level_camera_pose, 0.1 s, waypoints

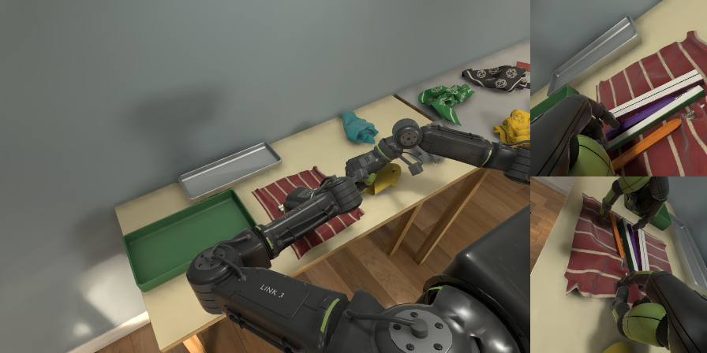R 253 727 597, 0 100 -1, -98 -1 -17, 0, tips 33 78 95, 29 110 121, 5 40 64, -10 38 59, -22 37 55. L 87 702 494, 0 100 -1, 68 0 -74, 43, tips 15 -7 125, 15 -87 125, 6 -43 74, -10 -40 66, -22 -39 60. Base. Camera 1515, -2 74 68, 100 2 0
R563682399500600499402499483000t500500500i500500500m500500500r500500500l500500500 L522675374500600499568500426043t500500500i500500500m500500500r500500500l500500500 B500500500

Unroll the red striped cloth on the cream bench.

R564682399500600499401500483000t501501500i500498501r500500501 L521675373500600499567500426031t500490500i500509500l501500500 B500499500
